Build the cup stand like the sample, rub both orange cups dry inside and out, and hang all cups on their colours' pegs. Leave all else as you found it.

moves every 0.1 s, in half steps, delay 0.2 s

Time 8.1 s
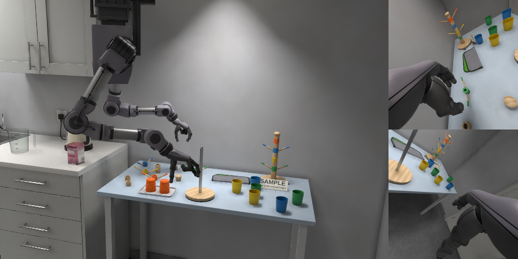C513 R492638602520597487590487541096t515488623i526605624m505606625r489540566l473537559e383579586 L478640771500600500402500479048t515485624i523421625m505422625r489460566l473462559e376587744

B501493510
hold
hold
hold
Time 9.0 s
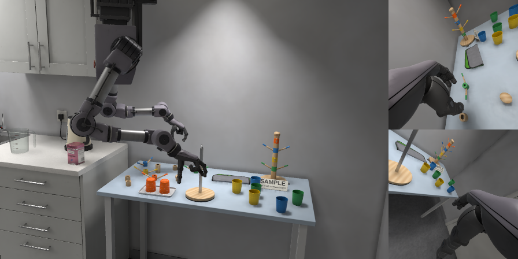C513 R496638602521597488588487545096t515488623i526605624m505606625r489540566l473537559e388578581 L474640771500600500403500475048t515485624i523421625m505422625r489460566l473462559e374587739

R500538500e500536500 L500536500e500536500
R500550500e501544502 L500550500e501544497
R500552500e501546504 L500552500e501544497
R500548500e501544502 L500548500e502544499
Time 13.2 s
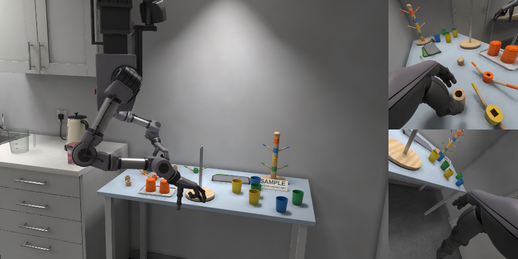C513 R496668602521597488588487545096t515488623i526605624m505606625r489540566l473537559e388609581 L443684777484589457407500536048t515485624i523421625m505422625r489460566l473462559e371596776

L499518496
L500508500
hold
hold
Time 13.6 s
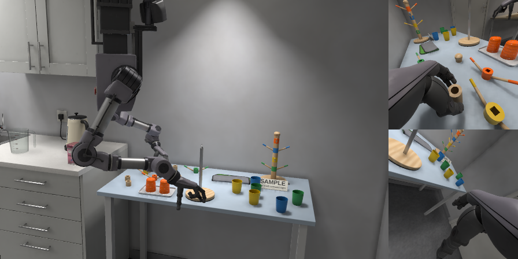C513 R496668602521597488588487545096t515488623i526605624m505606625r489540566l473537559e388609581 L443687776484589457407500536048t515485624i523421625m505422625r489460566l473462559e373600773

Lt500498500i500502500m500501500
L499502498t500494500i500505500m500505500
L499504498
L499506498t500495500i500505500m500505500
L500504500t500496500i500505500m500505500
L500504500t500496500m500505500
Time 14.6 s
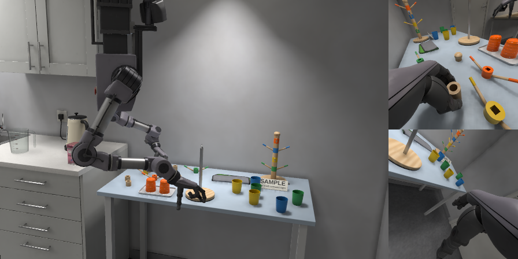C513 R496668602521597488588487545096t515488623i526605624m505606625r489540566l473537559e388609581 L443689776484589457407500536029t515475625i522431625m505432625r489460566l473462559e373601772

Lt500500499i500505500m500499500
Lt500497499i500501500m500501499
Lt500492498i500501499m500503499r500500499l500500499
Lt501486497i500503498m500506498r500500497l500500497
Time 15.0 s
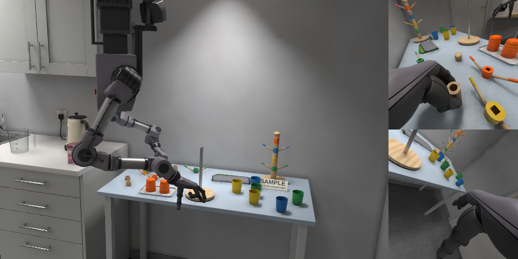C513 R496668602521597488588487545096t515488623i526605624m505606625r489540566l473537559e388609581 L443688776484589457407500536026t515475625i522435626m505433626r489460566l473462559e373601772

Lt501490498i500503499m500505499
Lr500500497
Li500504499r500500497l500500498
L500496500l500500498
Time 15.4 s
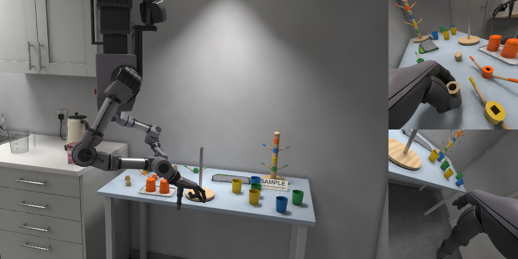C513 R496668602521597488588487545096t515488623i526605624m505606625r489540566l473537559e388609581 L443688776484589457407500536024t515473624i522434625m505433625r489460563l473462557e373601772

L501472494r500500497l500500498
L504446488503500501500t500491498m500506498r500499497l500499498
L508426476l500499498
L513414458501500502500t501489498i500504499r500499497l500499498
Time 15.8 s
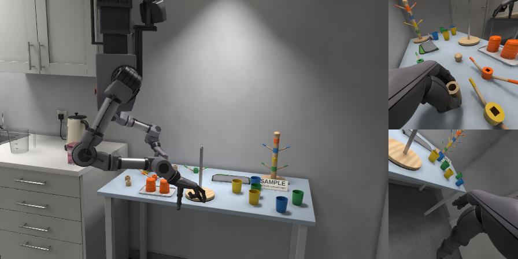C513 R496668602521597488588487545096t515488623i526605624m505606625r489540566l473537559e388609581 L443685775484589458407500536024t515473624i522435625m505434626r489460560l473462554e370597775

L519410438t501488497i500505499m500507497l500499498
L522414424500500500500r500499498
L522426424l500499499
L517438431496500498500r500499499l500499499
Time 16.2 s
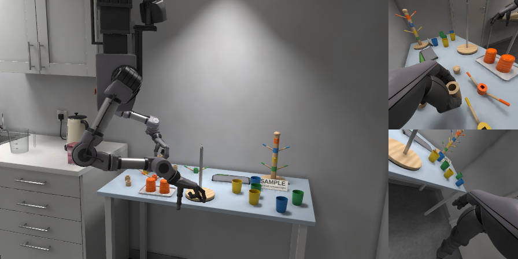C513 R496668602521597488588487545096t515488623i526605624m505606625r489540566l473537559e388609581 L446667765483590459407498536023t515473624i522435625m505434625r488459557l473461552e363584782

L513456451
L508472468
L504486483
hold
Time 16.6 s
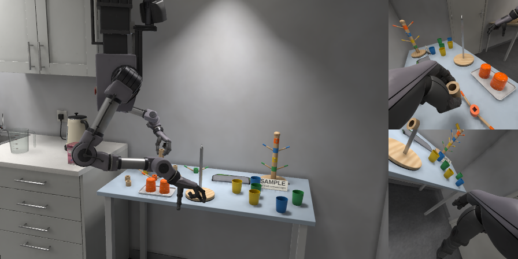C513 R496668602521597488588487545096t515488623i526605624m505606625r489540566l473537559e388609581 L450656753483589458407499536023t515473624i522435625m505434625r488457556l472460551e361581784

hold
hold
hold
B500499499
B498492490
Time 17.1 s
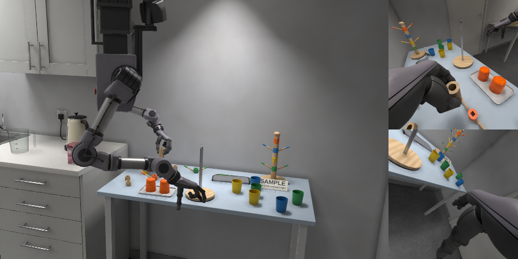C513 R496668602521597488588487545096t515488623i526605624m505606625r489540566l473537559e388609581 L450655751483589458407500536023t515473624i522435625m505434625r488457556l472460551e361580784

B494478474
B490463456
B486451443
B484445437
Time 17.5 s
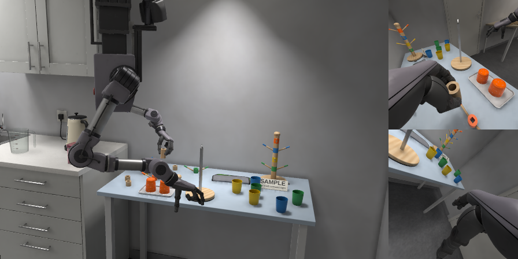C513 R492668588520597487591487539096t515488623i526605624m505606625r489540566l473537559e382609574 L456655740481589459409500542023t515473624i522435625m505434625r488457556l472460551e369580778

B484444435
B486451443
B489461454
B493475471
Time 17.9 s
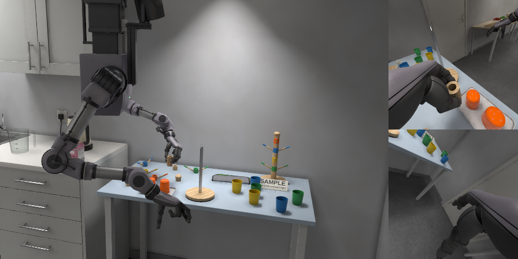C513 R475668549517597483597487522096t515488623i526605624m505606625r489540566l473537559e365609556 L467655705474589463418500558023t515473624i522435625m505434625r488457556l472460551e389581759

hold
hold
hold
hold
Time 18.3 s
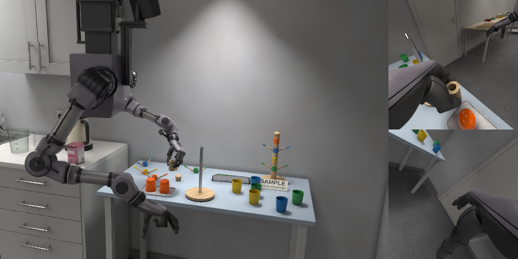C513 R469668539516597483598487517096t515488623i526605624m505606625r489540566l473537559e359609551 L469655695472589465422500562023t515473624i522435625m505434625r488457556l472460551e394581753

hold
hold
hold
hold
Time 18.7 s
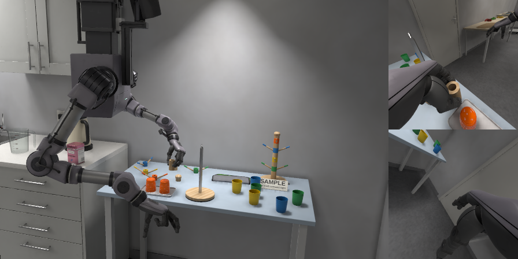C513 R469668539516597482598487517096t515488623i526605624m505606625r489540566l473537559e360609552 L469655696472589465421500562023t515473624i522435625m505434625r488457556l472460551e394580753

L514480500497504499500
L531460504493506497500
L549436509492508495500
L557424511491508497500
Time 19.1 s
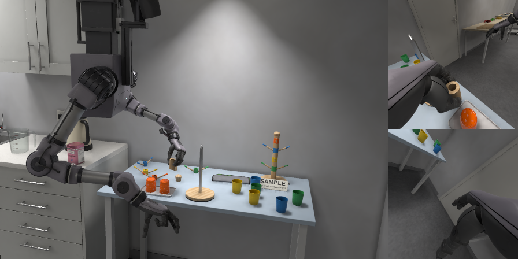C513 R469668539516597482598487517096t515488623i526605624m505606625r489540566l473537559e360609551 L472651696472589464423502564023t515473624i522435625m505434625r488457556l472460551e397577756

L564414511492508498500
L571406511494506499500
L575404509
L576408503
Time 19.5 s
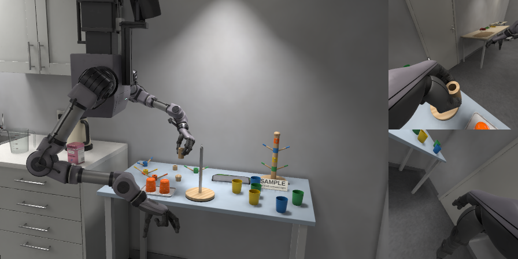C513 R469668539516597482598487517096t515488623i526605624m505606625r489540566l473537559e360609551 L485633698471587461427506568023t515473624i522435625m505434625r488457556l472460551e410567761

L581418493503500501500
L587426484506498501500
L582440475507496503500
L570456476507494503500
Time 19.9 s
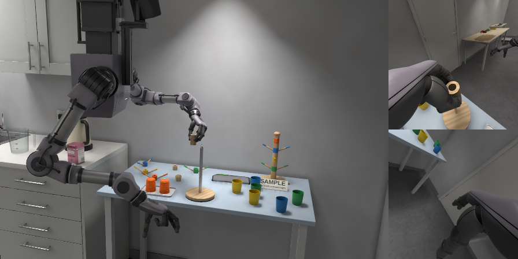C513 R469668539516597482598487517096t515488623i526605624m505606625r489540566l473537559e360609552 L502615698471588462427505568023t515473624i522435625m505434625r488457556l472460551e421580755

L549474480507494503500
L531486485504496502500
L515494490
L507498496503498501500
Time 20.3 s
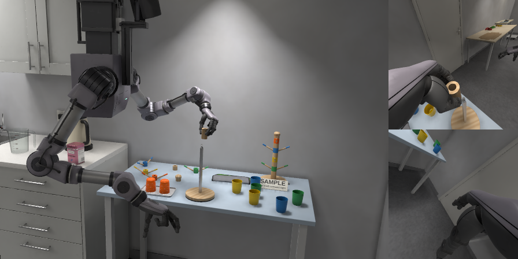C513 R469668539516597482598487517096t515488623i526605624m505606625r489540566l473537559e360609552 L513609694471589465424501565023t515473624i522435625m505434625r488457556l472460551e434593742

hold
L500500500500500500500
hold
hold
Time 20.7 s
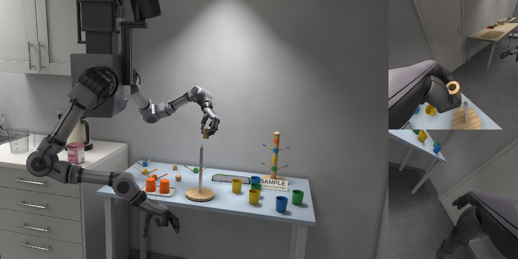C513 R469668539516597482598487517096t515488623i526605624m505606625r489540566l473537559e360609551 L514608693471589465424500564023t515473624i522435625m505434625r488457556l472460551e435595740

L489508490501500497500
L479516483502500496500
L474524479502500496500
L477528479501500494500
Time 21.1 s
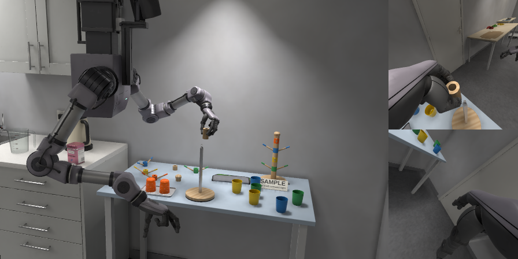C513 R469668539516597482598487517096t515488623i526605624m505606625r489540566l473537559e360609551 L512610691472590466424501565023t515473624i522435625m505434625r488457556l472460551e433595740

L485530484
L490532492
L496534498
L500532500502500499500
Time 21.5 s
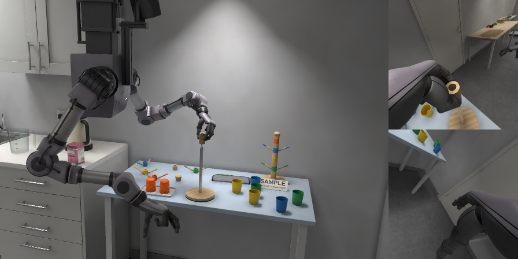C513 R469668539516597482598487517096t515488623i526605624m505606625r489540566l473537559e360609551 L508617688474590466424502565023t515473624i522435625m505434625r488457556l472460551e428598739

L500532500
L500528500
L500522500
L501514502
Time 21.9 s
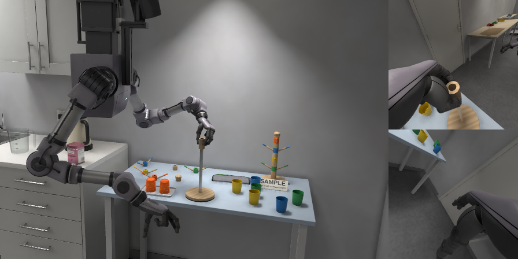C513 R469668539516597482598487517096t515488623i526605624m505606625r489540566l473537559e360609551 L508623688474591467424502565023t515473624i522435625m505434625r488457556l472460551e426602736

hold
L500502500
hold
hold
L500526500
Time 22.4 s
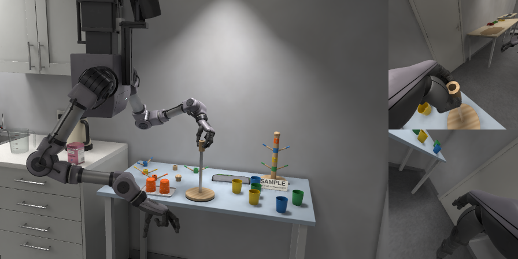C513 R469668539516597482598487517096t515488623i526605624m505606625r489540566l473537559e360609551 L508625688474591467424502565023t515473624i522435625m505434625r488457556l472460551e426603735

L500556500
L499584498
L500596500
L500608500
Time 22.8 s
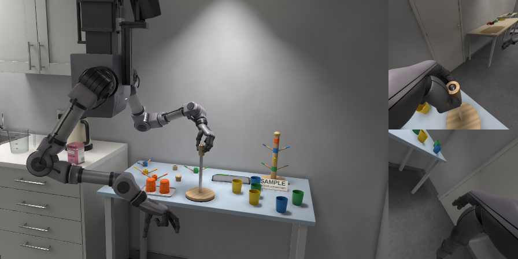C513 R469668539516597482598487517096t515488623i526605624m505606625r489540566l473537559e360609551 L508635688474591467424502565023t515473624i522435625m505434625r488457556l472460551e424607729

L500612500t502489498
L500614500
L500612500
L500608500
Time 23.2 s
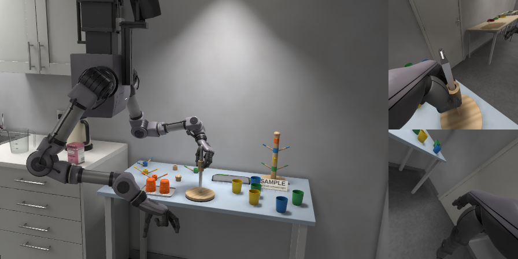C513 R469668539516597482598487517096t515488623i526605624m505606625r489540566l473537559e360609552 L508658688474591466424502565023t516473625i522435625m505434625r488457556l472460551e423614718

L500598500
L500580500
L500560500
L500538500t500489497
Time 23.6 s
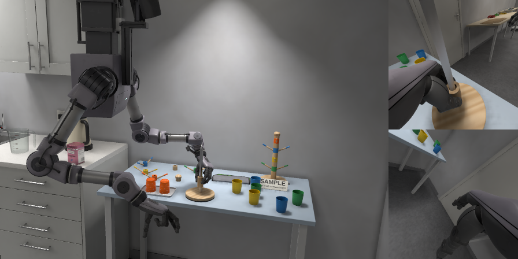C513 R469668539516597482598487517096t515488623i526605624m505606625r489540566l473537559e360609552 L508678688474590466424502565023t516473625i522435625m505434625r488457556l472460551e426617710

L500520500
hold
hold
hold
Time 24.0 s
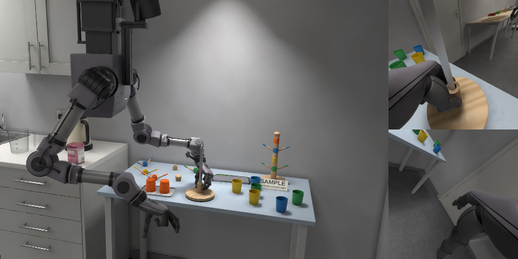C513 R469668539516597482598487517096t515488623i526605624m505606625r489540566l473537559e360609551 L508684688474591467424502565023t516473624i522435625m505434625r488457556l472460551e428617708

Lt500494499i500502500m500503499
Lt500500501i500501500m500501500
Lt500501500i500499500m500499500
hold
Lt500500499i500498500m500499500
Lt500501500m500498500
Lt500505500i500495500m500495500
Lt499508500i501492500m500491500r500502505l500501504
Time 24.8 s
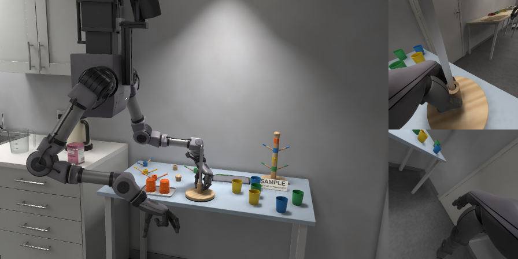C513 R469668539516597482598487517096t515488623i526605624m505606625r489540566l473537559e360609551 L508684688474591467424502565027t516475625i522433625m505432625r488457556l472460551e428617708

Lt499509500i501490500m500490500r500501505l501503505
Lm500493500r500501505l501502506
Lm500497500r500501506l500501505
hold
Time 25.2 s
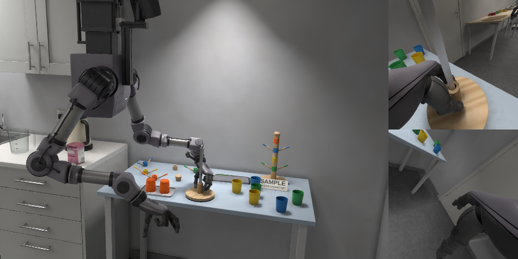C513 R469668539516597482598487517096t515488623i526605624m505606625r489540566l473537559e360609551 L508684688474591467424502565046t515484625i523423625m505422625r488459560l473462556e428617708

Lr500501504l500500502
Ll500500501
L504494507r500500501
L514484517
L520470535502496503500
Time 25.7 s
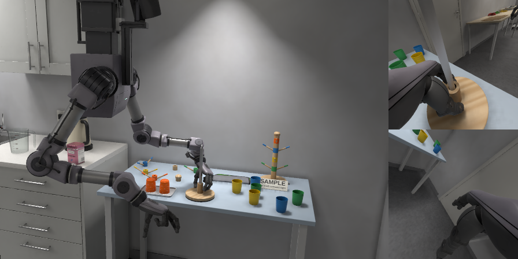C513 R469668539516597482598487517096t515488623i526605624m505606625r489540566l473537559e360609551 L508684688474591467424502565048t515485625i523422625m505421625r489460566l473462559e428617709

L520458549504488509500
L512454559508480516500
L501454568513470523500
L492458572515460526500
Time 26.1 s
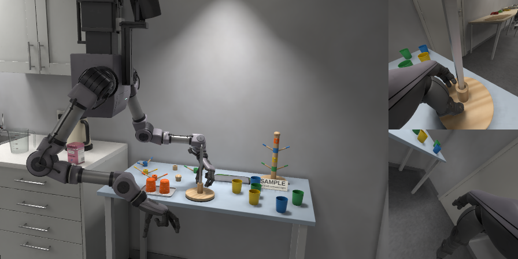C513 R469668539516597482598487517096t515488623i526605624m505606625r489540566l473537559e360609551 L512677696472590467420497560048t515485625i523422625m505421625r489460566l473462559e430614715

L484462575516452528500
L481470574517448527500
L480480568518446524500
L480490565518444520500
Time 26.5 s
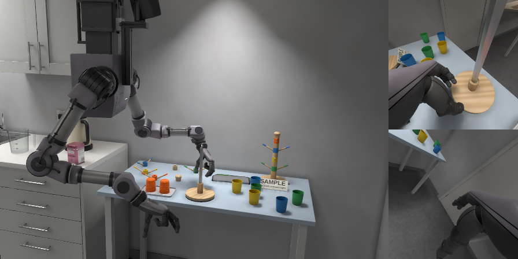C513 R469668539516597483598487517096t515488623i526605624m505606625r489540566l473537559e360609551 L510668711465588467409476533048t515485625i523422625m505421625r489460566l473462559e424610725

L479498564518444517500
L479502566518442512500
L480508565517442508500
L478514569517442504500
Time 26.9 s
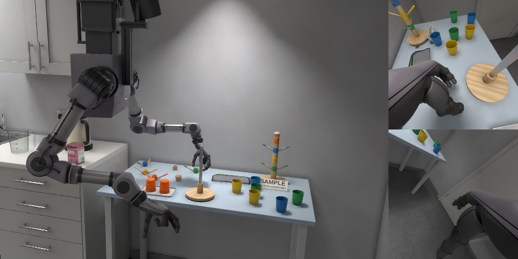C513 R469668539516597482598487517096t515488623i526605624m505606625r489540566l473537559e360609551 L506666725467588465408462491048t515485625i523422625m505421625r489460566l473462559e417607732

L478518572517440501500
L478520576517440496500
L479522578518442491500
L478524584519442485500
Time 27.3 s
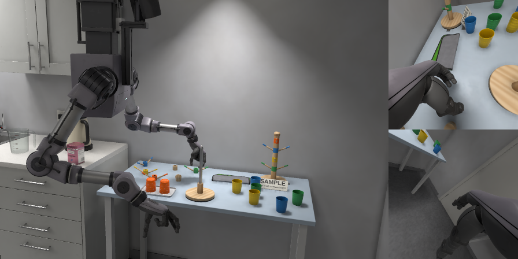C513 R469668539516597482598487517096t515488623i526605624m505606625r489540566l473537559e360609551 L502669740480591464422463450048t515485625i523422625m505421625r489460566l473462559e409604735

L477524586520444482500
L481520591519444478500
L486514592517446475500
L493508585516452473500
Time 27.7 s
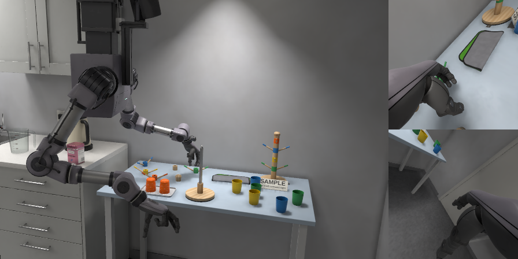C513 R469668539516597482598487517096t515488623i526605624m505606625r489540566l473537559e360609551 L498674758504596473446479418048t515485625i523422625m505421625r489460566l473462559e403603736

L500502577515458471500
L503498556511468476500
L503498538508478483500
L504498521505488490500
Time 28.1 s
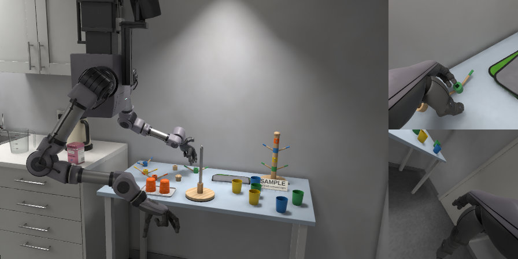C513 R469668539516597482598487517096t515488623i526605624m505606625r489540566l473537559e360609551 L498675775528595488473496404048t515485625i523422625m505421625r489460566l473462559e402603736

L504498509
L502500503
L501500502500498500500
hold
